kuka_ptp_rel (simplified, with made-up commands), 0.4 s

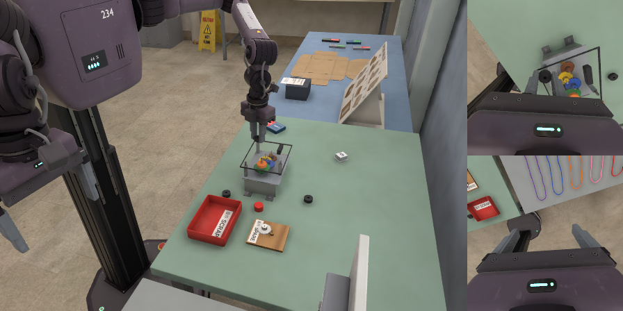R joints -16 127 18 114 -72 31 131, 417 -357 360, 0 0 -100, 0 -100 0, 110. L joints 85 71 -110 113 -67 -11 26, 383 321 113, 0 0 -100, 97 -25 0, 25. Torso joints 864. Base. Camera 845 -512 711, -46 68 -58, 85 53 -5

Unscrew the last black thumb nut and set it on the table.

R: PTP_REL {A1 -0.15, A2 0.05, A3 0.05, A4 -0.03, A5 0.08, A6 -0.03, A7 0.06}
L: PTP_REL {A1 -2.91, A2 0.20, A3 3.42, A4 -0.33, A5 -0.94, A6 -0.66, A7 50.20}
L: GRIP(0.2)
